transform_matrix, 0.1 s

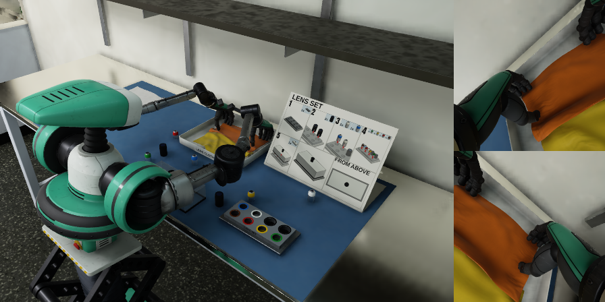R 744 -73 20, 0 5 -100, 99 12 1, 54, tips 15 13 124, 21 81 125, 4 82 125, -13 80 122, -28 81 109. L 746 120 20, 0 -4 -100, -99 12 0, 52, tips 15 -14 124, 21 -80 125, 4 -82 125, -13 -79 122, -28 -81 110. Base. Camera -394 -919 906, 62 56 -55, 67 -75 0
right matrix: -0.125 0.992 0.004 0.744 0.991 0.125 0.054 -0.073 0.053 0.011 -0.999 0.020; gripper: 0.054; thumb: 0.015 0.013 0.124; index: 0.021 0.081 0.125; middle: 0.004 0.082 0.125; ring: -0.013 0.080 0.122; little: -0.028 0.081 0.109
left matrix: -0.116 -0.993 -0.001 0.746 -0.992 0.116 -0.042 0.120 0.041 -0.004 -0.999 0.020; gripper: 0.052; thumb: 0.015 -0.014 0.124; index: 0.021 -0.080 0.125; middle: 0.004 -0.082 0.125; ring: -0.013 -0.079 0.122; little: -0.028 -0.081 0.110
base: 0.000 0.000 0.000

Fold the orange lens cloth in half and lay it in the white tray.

right matrix: -0.125 0.992 0.004 0.747 0.991 0.125 0.055 -0.072 0.054 0.011 -0.998 0.020; gripper: 0.043; thumb: 0.015 0.023 0.123; index: 0.021 0.076 0.125; middle: 0.004 0.078 0.124; ring: -0.013 0.076 0.122; little: -0.028 0.078 0.109
left matrix: -0.116 -0.993 -0.001 0.749 -0.992 0.116 -0.042 0.120 0.042 -0.004 -0.999 0.018; gripper: 0.028; thumb: 0.016 -0.032 0.121; index: 0.021 -0.071 0.124; middle: 0.004 -0.076 0.124; ring: -0.013 -0.076 0.122; little: -0.028 -0.078 0.110
